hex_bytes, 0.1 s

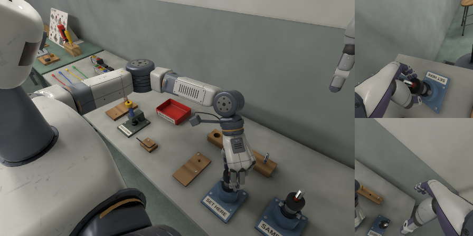R 273 189 309, 0 100 0, 71 0 71, 96, tips 15 -12 123, 21 106 124, 4 106 125, -13 107 122, -28 104 102. L 115 547 340, 0 100 1, -16 -1 99, 48, tips 15 -15 125, 24 -78 125, 6 -78 125, -10 -41 64, -22 -40 58. Camera 674, -6 66 75, 100 8 0

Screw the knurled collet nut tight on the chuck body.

8008008008008008000008008008008008008008008008008008008008008008008068017FA8027FF61C8088008008008008008008008008008008008007FC801812
